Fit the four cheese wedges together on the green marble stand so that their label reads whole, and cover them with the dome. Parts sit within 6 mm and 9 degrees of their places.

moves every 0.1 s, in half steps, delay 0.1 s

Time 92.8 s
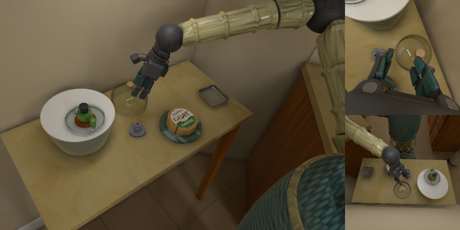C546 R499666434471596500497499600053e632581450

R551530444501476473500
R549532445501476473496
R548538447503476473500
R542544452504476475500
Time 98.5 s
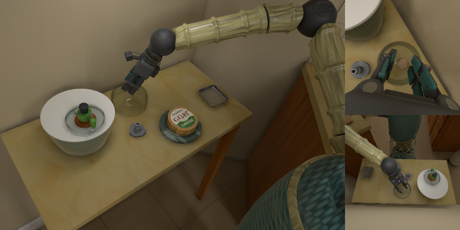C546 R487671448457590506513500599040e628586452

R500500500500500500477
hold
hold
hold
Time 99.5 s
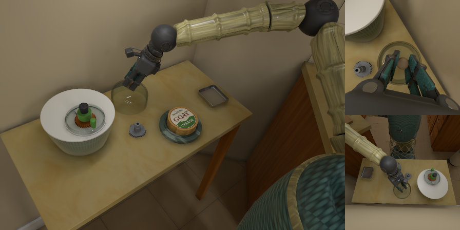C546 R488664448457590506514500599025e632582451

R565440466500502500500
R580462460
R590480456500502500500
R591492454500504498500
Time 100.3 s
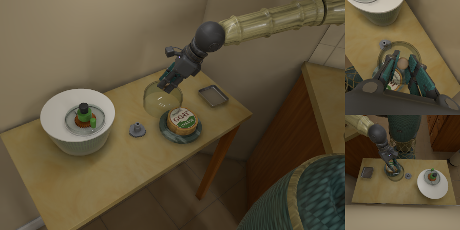C546 R524652430456590508518500598025e666570445

R569508464500502498500
R550510473
R528508485
R511504494
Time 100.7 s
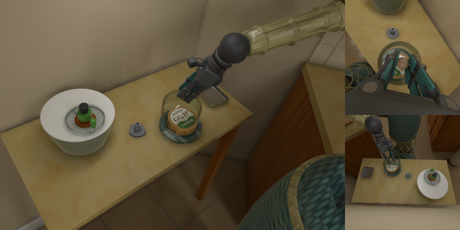C546 R538654423457590508519500598025e676570443

hold
R500500500
hold
hold
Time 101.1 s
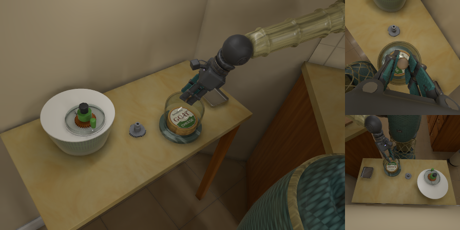C546 R538654423457590508519500598025e677570443

R500520500
R500538500502502500500
R500544500
R500536498
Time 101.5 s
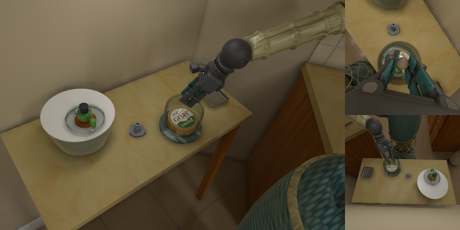C546 R538660423457590509519500598025e674571444

R502528498
R500520500
R500516500
R500512498
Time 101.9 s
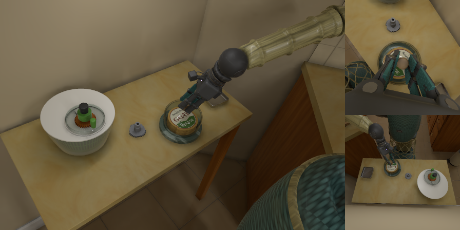C546 R539666423457590509519500598025e673572446

R500506498
hold
hold
R500500500
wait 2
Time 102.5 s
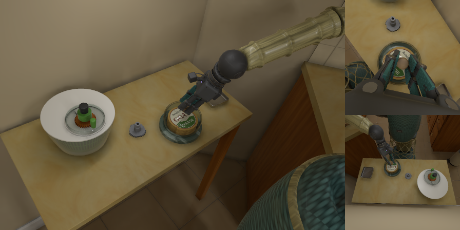C546 R539666423457590508519500598025e673573446

hold
R500498500500500500500
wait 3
R500500498500500500521
hold
hold
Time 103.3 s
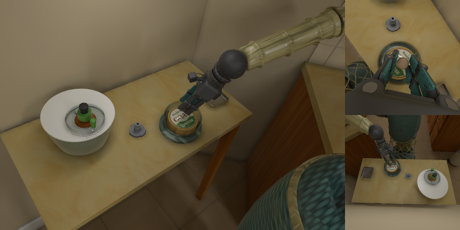C546 R539666423457590508519500598046e673573446

hold
R498494500500500500503
R498476500
R501454496500500500519
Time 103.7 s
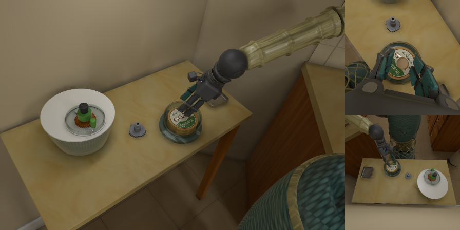C546 R539664423457590508519500598049e674572445

R508432490
R519422482500500500527
R534422472
R546430464500498500526
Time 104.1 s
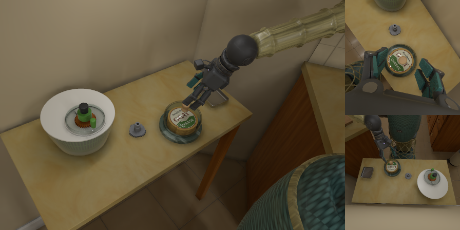C546 R543648420457590509519500598087e682568440

R552440461
R554448460500500500514
R547458466
R536472472500500498500
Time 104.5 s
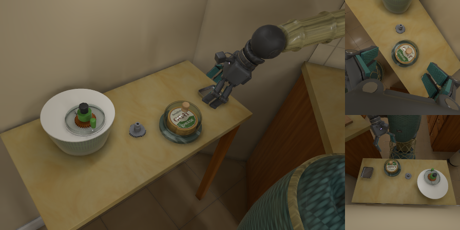C546 R554636411456589509519500598112e695566434

R518488485
hold
R498500500
hold
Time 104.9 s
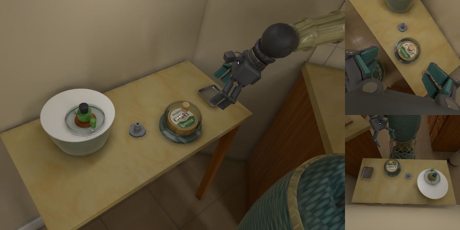C546 R557635410457590509519500598112e697565433

hold
hold
hold
hold
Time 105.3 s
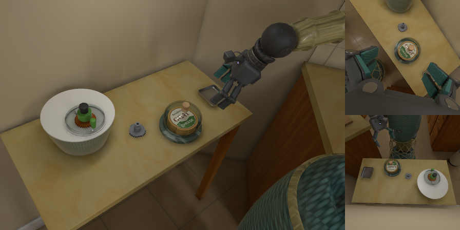C546 R557635410457590509519500598112e697565433

hold
hold
hold
hold
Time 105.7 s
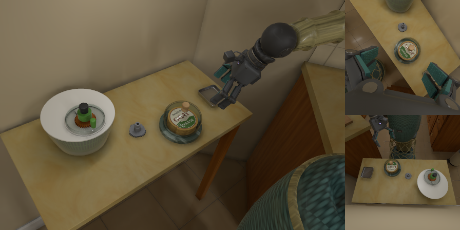C546 R557635410457590509519500598112e697565433

done
